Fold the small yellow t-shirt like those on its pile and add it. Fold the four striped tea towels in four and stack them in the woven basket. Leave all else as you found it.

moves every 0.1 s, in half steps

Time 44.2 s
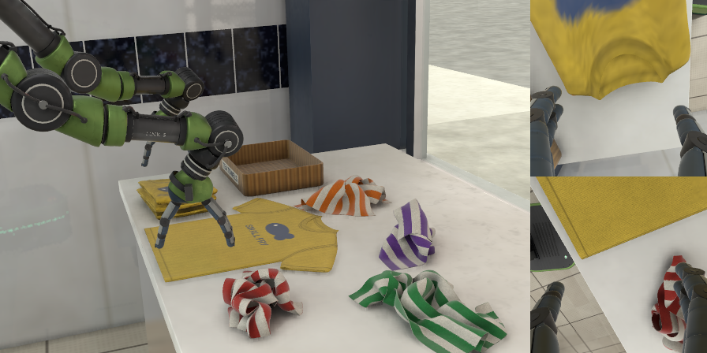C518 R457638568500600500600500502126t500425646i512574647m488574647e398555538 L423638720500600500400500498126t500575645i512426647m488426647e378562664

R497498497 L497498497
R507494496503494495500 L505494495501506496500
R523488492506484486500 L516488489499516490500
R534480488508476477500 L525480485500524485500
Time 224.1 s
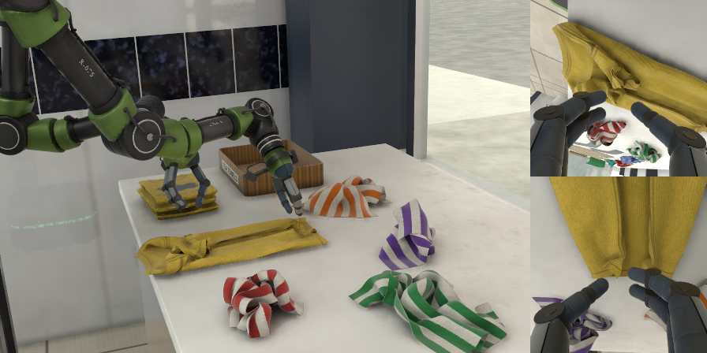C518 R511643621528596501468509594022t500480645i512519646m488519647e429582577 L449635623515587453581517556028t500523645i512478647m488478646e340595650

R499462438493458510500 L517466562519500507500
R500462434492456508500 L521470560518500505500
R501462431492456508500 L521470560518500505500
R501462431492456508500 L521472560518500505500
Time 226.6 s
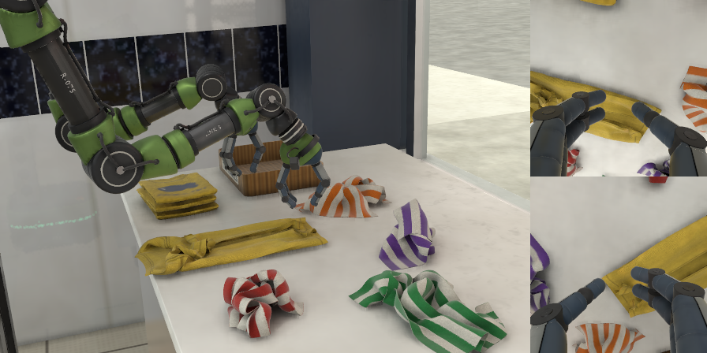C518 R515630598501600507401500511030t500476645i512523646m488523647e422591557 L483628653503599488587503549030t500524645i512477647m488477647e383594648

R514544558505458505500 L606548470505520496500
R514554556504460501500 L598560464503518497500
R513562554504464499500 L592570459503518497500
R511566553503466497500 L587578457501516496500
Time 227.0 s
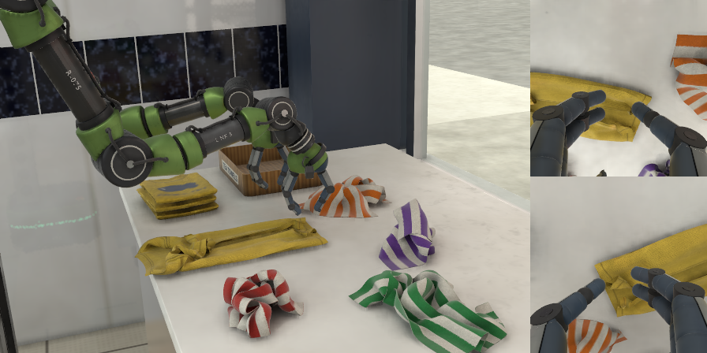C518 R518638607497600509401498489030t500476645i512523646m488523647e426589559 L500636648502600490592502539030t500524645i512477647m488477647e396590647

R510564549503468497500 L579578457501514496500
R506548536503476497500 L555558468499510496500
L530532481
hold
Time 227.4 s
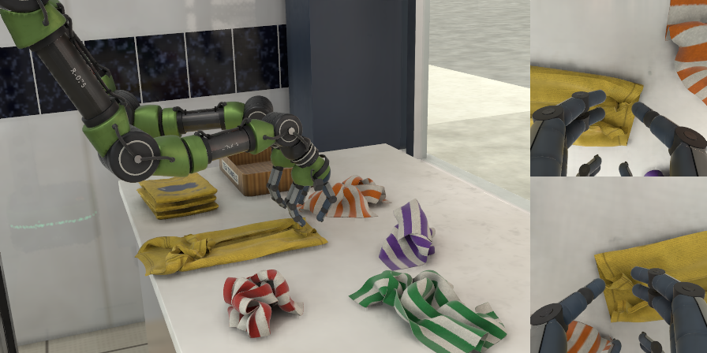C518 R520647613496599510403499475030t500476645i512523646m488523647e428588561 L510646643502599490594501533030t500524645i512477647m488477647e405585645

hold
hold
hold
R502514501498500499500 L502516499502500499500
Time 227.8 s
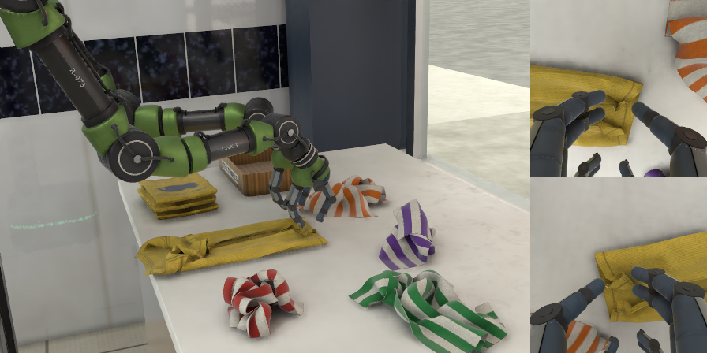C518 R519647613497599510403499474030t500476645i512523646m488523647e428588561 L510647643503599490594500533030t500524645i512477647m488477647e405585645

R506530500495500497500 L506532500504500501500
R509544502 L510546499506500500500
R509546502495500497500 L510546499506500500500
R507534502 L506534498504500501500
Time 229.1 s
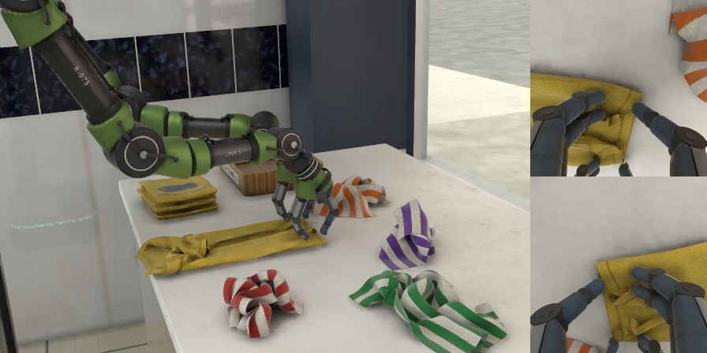C518 R521655614498600506403500474030t500476645i512523646m488523647e431586563 L513655643502600494594500533030t500524645i512477647m488477647e409583644

R498508499 L498508499
R498512499 L498512499
R498512501 L498512501
R498514501 L498512501
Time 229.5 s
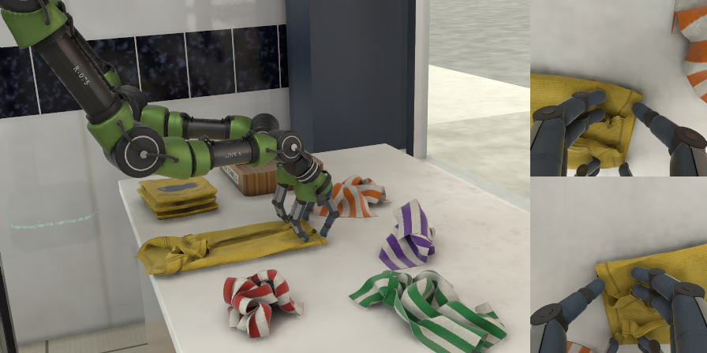C518 R521657614498600506403500474030t500476645i512523646m488523647e431586563 L512657642502600494594500533030t500524645i512477647m488477647e410583644

R498514501 L498512501
R498514501 L498514499
R498514499 L496514499
R499514498 L498516499
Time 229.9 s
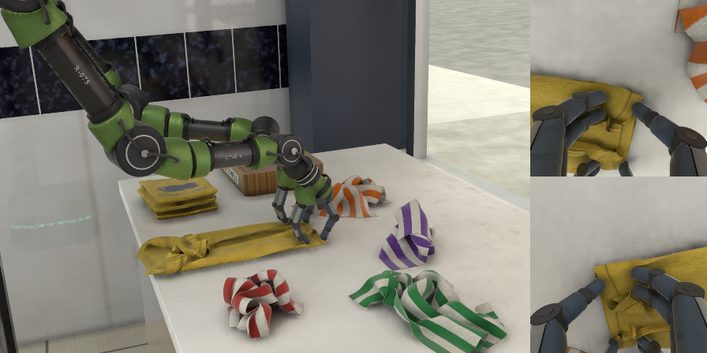C518 R521659614498600506403500474030t500476645i512523646m488523646e431586564 L513658642502600494594500533030t500524645i512477646m488477646e410582644

R498496499 L498498501
L498496501
R500496500t500500501i500501501
Li500499501
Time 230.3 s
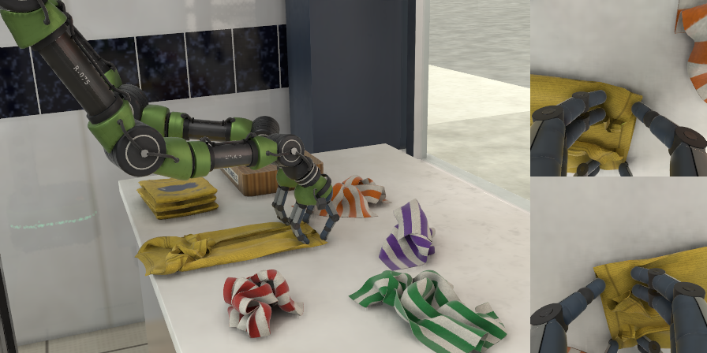C518 R521659614498600506403500474030t500476645i512523646m488523646e431586564 L513658642502600494594500533030t500524645i512477646m488477646e411582644

hold
Lm500499501
R498500499
R498502501 L498502499
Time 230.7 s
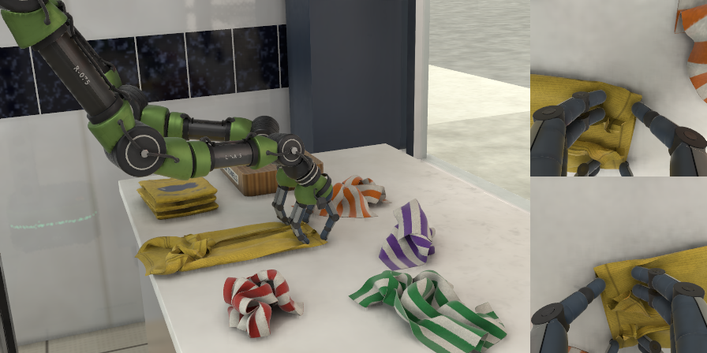C518 R521658614498600506403500474030t500476646i512523647m488523646e431586564 L512658642502600494594500533030t500524645i512477647m488477647e410583644

R498504501m500499501 L498504499
R498504501 L498504499m500500499
Rt500500499
L498504501
hold
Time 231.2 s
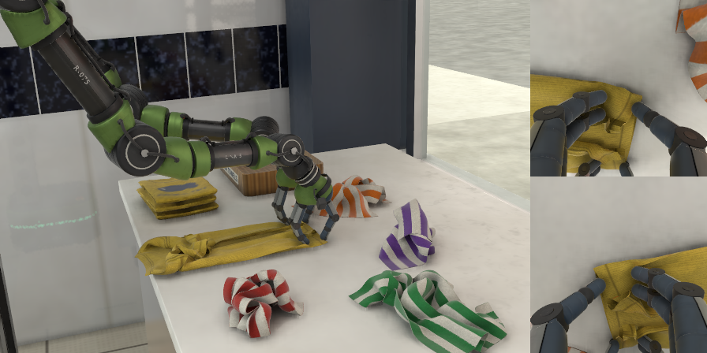C518 R521659614498600506403500474030t500476645i512523647m488523647e431586564 L512658642502600494594500533029t500524645i512478646m488477646e410582644

Li500498501
hold
R498504499502500499500 Lm500500501
Rm500500499
Li500498501
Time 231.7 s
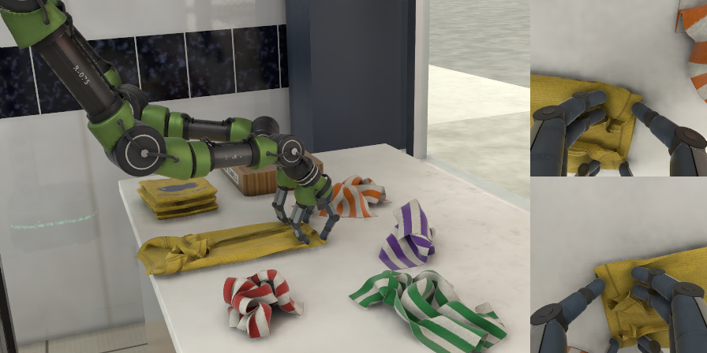C518 R521659614498600507404500474030t500476645i512523647m488522647e431586563 L512658642502600494594500533030t500524645i512477646m488477647e411582644

R498504501500500500500t500500501
Rm500501500 Lm500499500
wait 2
Rt500505500i500496500m500497501 Lt500496500i500503500m500504500
R496504499t500506500i500495500m500496501 L496504499i500504500m500505500
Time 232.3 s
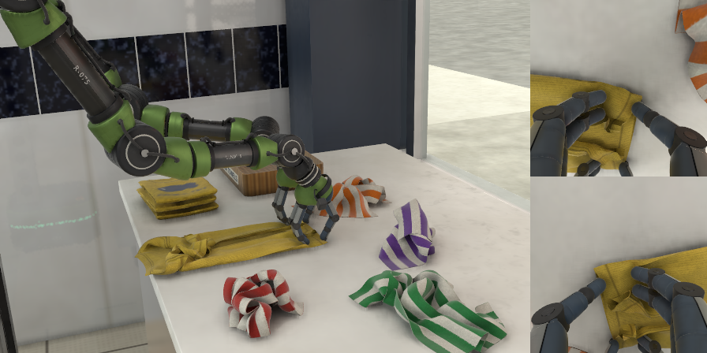C518 R521659614498600507404500474029t500477646i512522647m488523646e432586564 L512658642502600494594500533029t500524645i512478646m488477647e411582644

R493506498 L493504498t500495500i500505500
R491506498t500506500i500495500m500495500 L491504496t500495500i500504500m500505500
R491506496t500506500i500495500m500495500 L491504496t500495500i500504500m500505500
R491506496t500506500i500495500m500495500 L491504496t500495500i500504501m500505500
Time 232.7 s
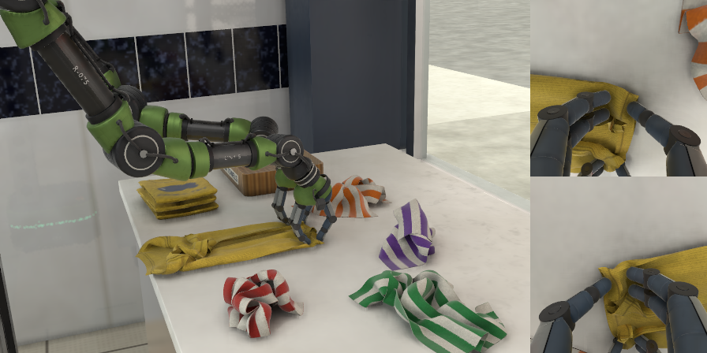C518 R521659614498600507404500474016t500484646i512517646m488518647e431586563 L512659642502600494594500533018t500518645i512483646m488483646e410583644

R489506497t500506500i500495500m500495500 L491504496t500495500m500505500
R489506497t500506500i500495500m500495500 L491504496t500495500i500503501m500505500
R489506497t500506500i500496500m500495500 L489506497t500495500i500504500m500505500
R489506497t500506499i500496500m500495500 L489506497t500495500i500504500m500505500
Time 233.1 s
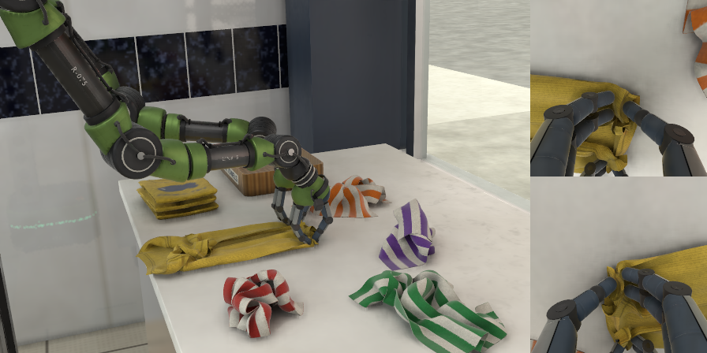C518 R519659613498600507404500474006t500490646i512512646m488513646e430587563 L511658642502600494594500533008t500513646i512487646m488488647e408584644

R489506497t500502499i500495500m500495500 L489506497t500494500i500504501m500505500
R489506497m500495500 L489504497t500494500i500503501m500505500
R489506497i500496500m500495500 L489506497t500496499i500504500m500505500
Ri500495500m500495500 Lt500498499i500505500m500506500
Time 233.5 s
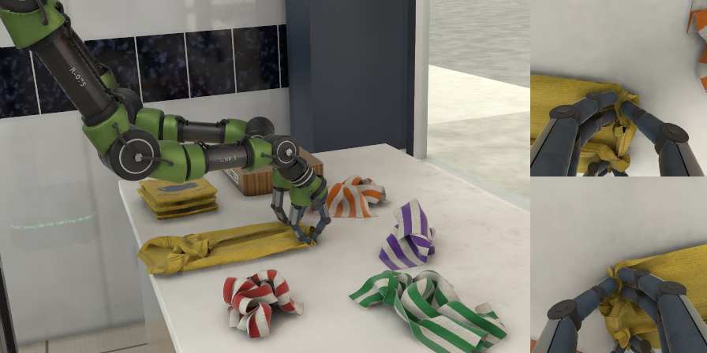C518 R518659613498600507404500474001t500489646i512508646m488508647e428588562 L510658641503600494594500533002t500511647i512491647m488492647e407584644

Rm500495500 Li500505500m500506499
Rt500502499i500495500m500495500 Li500505500m500507499
Ri500495500m500494500 L496506499i500506500
Ri500499500m500498500 Lt500491497i500504499m500505498
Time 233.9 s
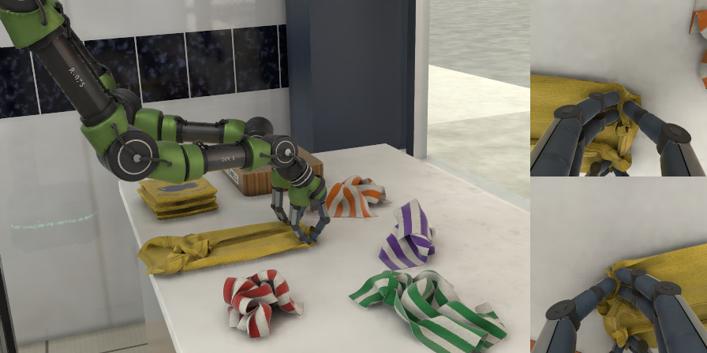C518 R518659613498600507404500474000t500488646i512504647m488505647e428588562 L509658641503600494594500533002t500513647i512494647m488495648e407585644

Rt500513495i500493496m500492496 Lt500482492i500511495m500512494
Rt500522489i500486492m500485492 Lt500473486i500517491m500518490
Rt500527485i500481490m500481489 Lt500471484i500519490m500521489
Li500519490
Lm500520489
R497504497i500483491 L496504499
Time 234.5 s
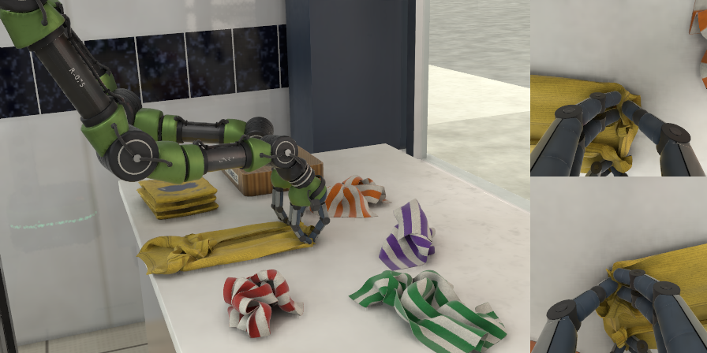C518 R518659613498600507404500474000t500490645i512503646m488504646e428588562 L509658641503600494594500533000t500512647i512495647m488496647e407585644

R492490494502500499500 L489490499499500498500
R485474492504500499500 L482476497497500497500
R481458491505500496500 L478462496496500495500
R476448490507500496500 L476452494496500493500
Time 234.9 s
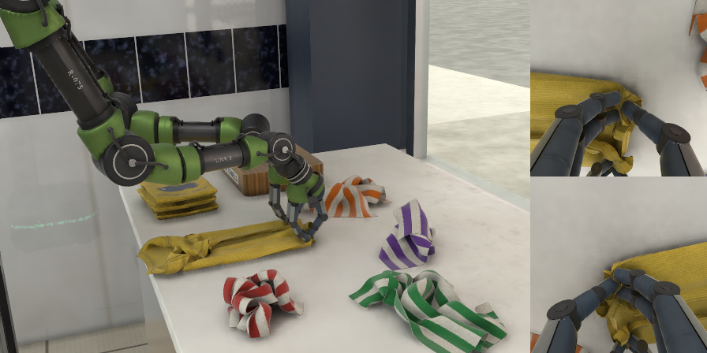C518 R516655612499600509404501474000t500491645i512503646m488504646e425589560 L507655641504600492594499533000t500512647i512495647m488496647e403587644

R470448490507500494500 L469450492498500492500
R466452489506502492500 L464452489500500492500
R463454488504502491500 L461456488501498489500
R461458486504502491500 L459458489503498489500
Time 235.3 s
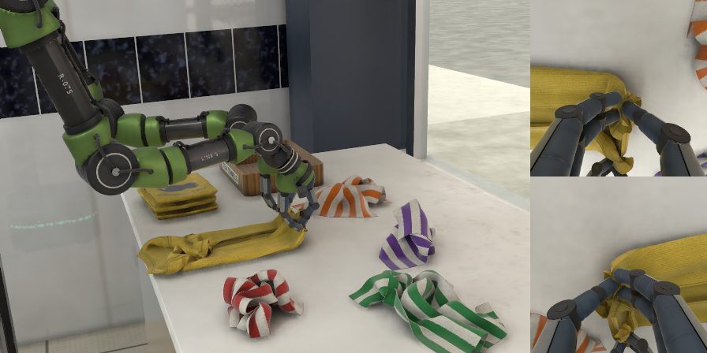C518 R511648610503599512404506475000t500491645i512503646m488504646e418592556 L502648639509599492594494533000t500512647i512495647m488496647e395590644

R459458487504500491500 L459458489503498489500
R459458487504500491500 L459458489504498491500
R456460485503500489500 L456462485504500491500
R454464484503502489500 L454466484503500489500
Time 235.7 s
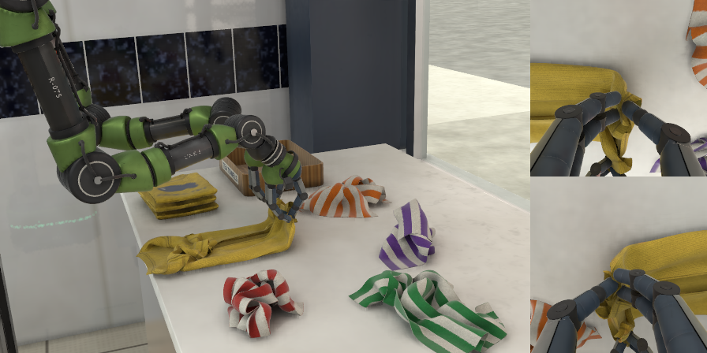C518 R505642608509599514404512475000t500491645i512503646m488504646e410595552 L496642637515599494593488534000t500512647i512495647m488496647e386593644

R452468485503502489500 L452468485503500489500
R450470485503502489500 L452468485503498489500
R451470483503502489500 L451468483503498489500
R451470483503502489500 L451470483503498489500
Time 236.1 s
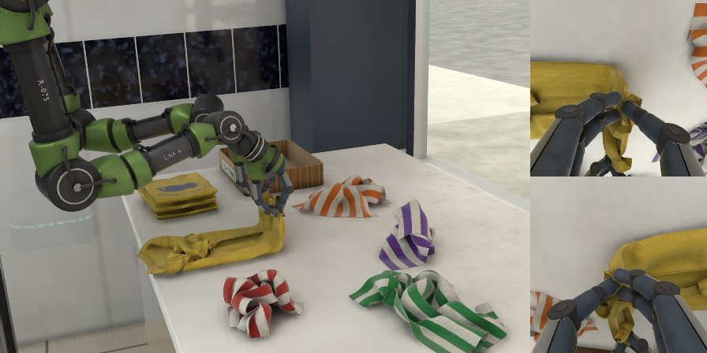C518 R498637606515598515405519476000t500491645i512503646m488504646e402596547 L489637635521598496592481534000t500512647i512495647m488496647e377595645

R451472483503502489500 L449472483503498489500
R449474483503500489500 L449474483503498489500
R447478482503500489500 L447478482503498489500
R445482482503500489500 L445482482505500488500
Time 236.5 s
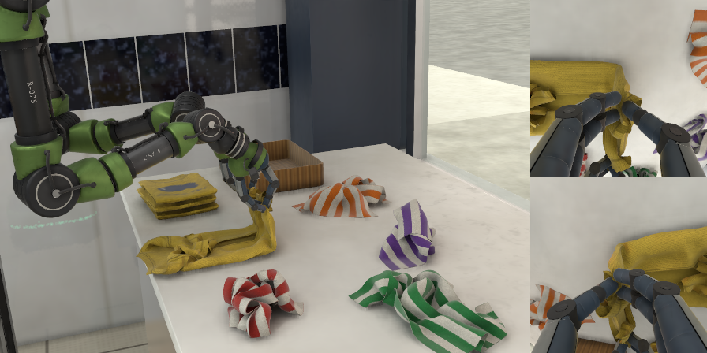C518 R491633603521596517406525477000t500491645i512503646m488504646e393597542 L481633632527596498590475535000t500512647i512495647m488496647e368597645

R445486480503502489500 L445486480503500489500
R443486481505502488500 L445488480504500491500
R445488480503502489500 L445488480504498491500
R447488482504500491500 L447488482504498491500
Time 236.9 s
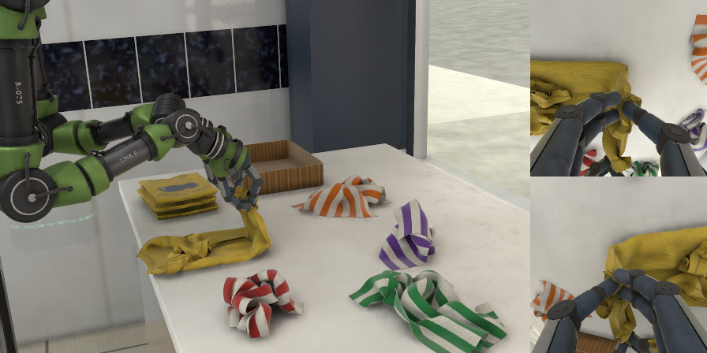C518 R482631600527594518407531478000t500491645i512503646m488504646e384596535 L473631629533595500589469535000t500512647i512495647m488496647e359597648

R461490486502500493500 L461492488
L477494494501500496500
hold
L496498499
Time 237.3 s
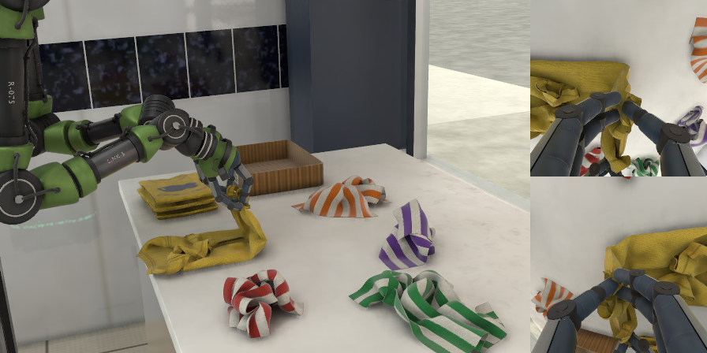C518 R479630599530594519408533479000t500491645i512503646m488504646e380595531 L470630628535594501588467534000t500512647i512495647m488496647e354597649

R498500501
hold
hold
R482500495501500498500 L484502494501500496500
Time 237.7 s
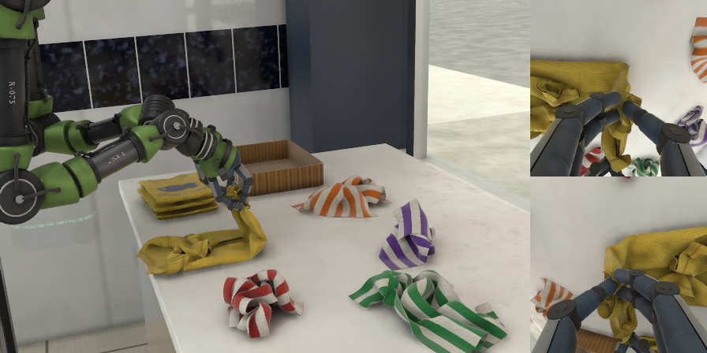C518 R479630599529594519408533479000t500491645i512503646m488504646e380595531 L469630628535594501588467534000t500512647i512495647m488496647e354597649

R468502490502500493500 L470504490502498493500
R456504485504502491500 L456506485504498491500
R452504485504502491500 L451504483503498489500
R449506483504502491500 L449506481503500489500
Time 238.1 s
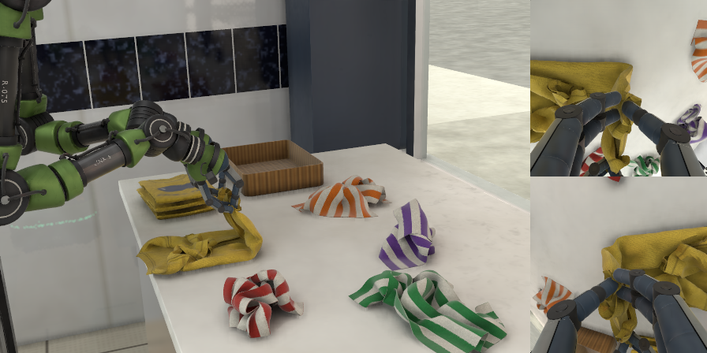C518 R473631597533592520409537480000t500491645i512503646m488503646e375594525 L464631626539592502586462535000t500512647i512495647m488496647e348596652

R449506483504500491500 L451506483503500489500
R450508485504500491500 L451508483504498491500
R450508485504500491500 L451508483502498491500
R452512485 L451512483502498493500
